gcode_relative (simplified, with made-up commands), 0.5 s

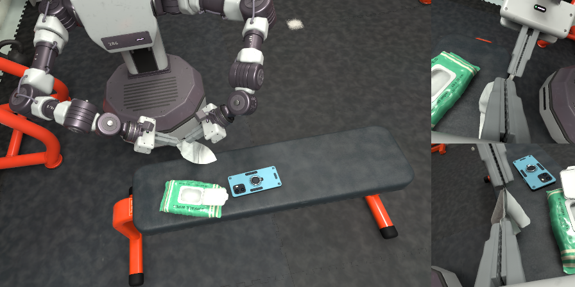R 569 142 511, 8 83 -55, 99 -10 -1, 1. L 588 170 543, 2 -82 -58, -100 -3 0, 2. Camera 1094 235 1301, -53 3 -85, 16 98 -7

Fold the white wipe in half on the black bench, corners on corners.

T1 G91 G1 X-36.4 Y40.9 Z39.5 A7.5 B-0.6 C1.7 S0.0
T2 G91 G1 X-48.7 Y46.7 Z32.5 A-14.4 B-0.5 C0.2 S1.0
